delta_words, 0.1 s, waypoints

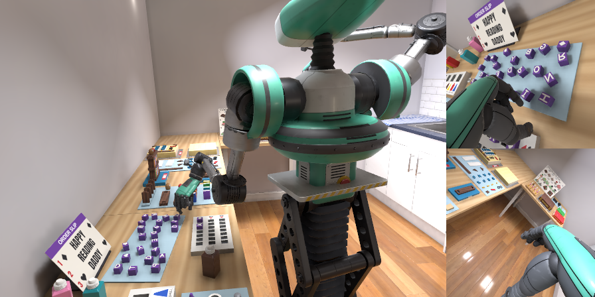R 381 80 1284, 0 100 0, -30 0 95, 96, tips 15 -12 123, 21 106 124, 4 106 125, -13 107 122, -28 104 102. L -189 542 1091, 0 100 1, 73 -1 68, 19, tips 15 -23 125, 15 -70 125, 7 -44 74, -10 -40 66, -22 -39 59. Base. Camera 606, -1 25 97, 100 5 0

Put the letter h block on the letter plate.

R right 0 L left 35 down 1 away 16 ccw 24 open 1t500500500i500501500m500501499r500500500l500500500 B500500500
